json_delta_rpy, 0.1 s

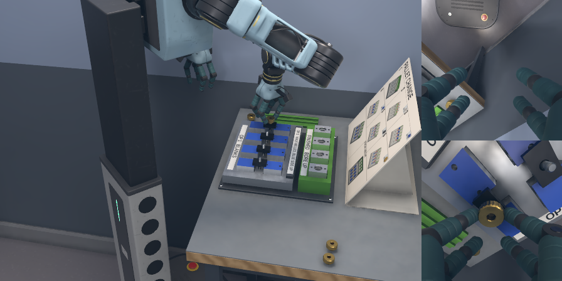R 352 -45 51, -1 13 -99, -100 -7 0, 23, tips 18 -20 131, 19 19 132, -19 18 131, -19 -19 131. L 242 182 104, 0 0 -100, -8 100 0, 52, tips 19 34 131, 19 -34 131, -19 -34 131, -19 34 131. Base. Camera -548 -1219 922, 42 72 -55, 85 -52 -3

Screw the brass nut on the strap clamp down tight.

{"right": {"position": {"x": 3.3, "y": -1.2, "z": -0.1}, "rotation": {"roll": 0.0, "pitch": 0.1, "yaw": -11.3}, "grip": 0.09, "thumb": {"thumb_x": 0.0, "thumb_y": 3.1, "thumb_z": -0.8}, "index": {"index_x": 0.0, "index_y": -4.0, "index_z": -1.2}, "middle": {"middle_x": 0.0, "middle_y": -1.3, "middle_z": -1.0}, "ring": {"ring_x": 0.0, "ring_y": 1.3, "ring_z": -1.0}}}
